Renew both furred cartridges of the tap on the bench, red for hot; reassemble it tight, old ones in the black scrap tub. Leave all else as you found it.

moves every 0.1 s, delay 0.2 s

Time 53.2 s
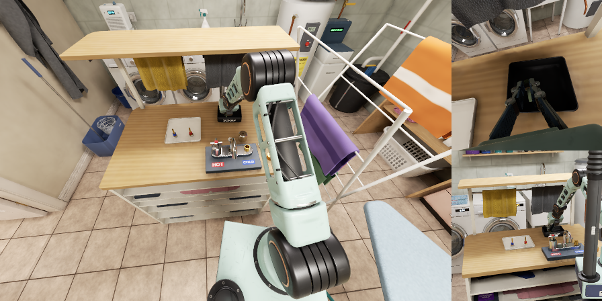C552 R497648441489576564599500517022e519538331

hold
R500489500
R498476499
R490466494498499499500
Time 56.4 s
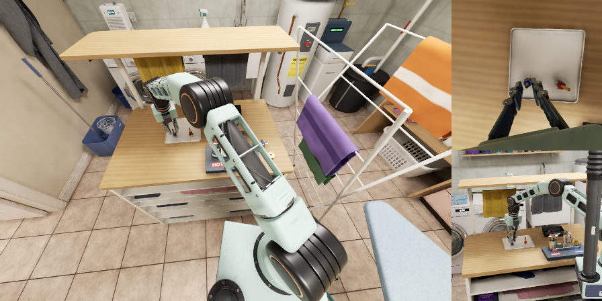C552 R426646397491598519591500541024e488548322

hold
R500500500500500500476
hold
hold
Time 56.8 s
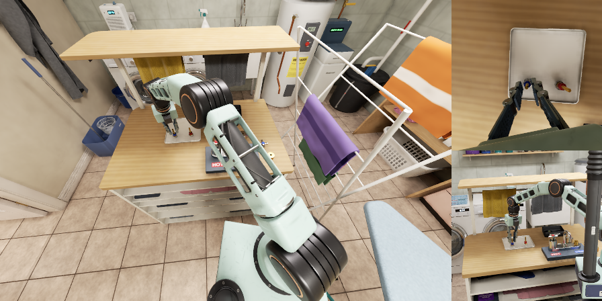C552 R426646398491598519591500541024e488549323

hold
hold
hold
hold
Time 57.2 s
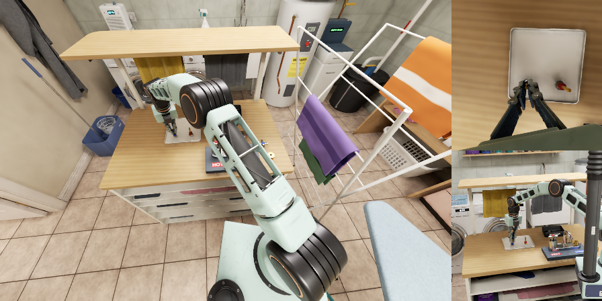C552 R426646398491598519591500541007e488549323

hold
R500489500
R500477500
R500466500
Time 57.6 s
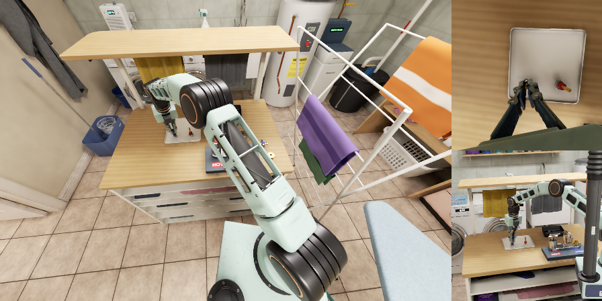C552 R426645397491598519591500541006e488549323

R502462499
R508462497
R517465494500501500500
R531474490499503500500e525466490
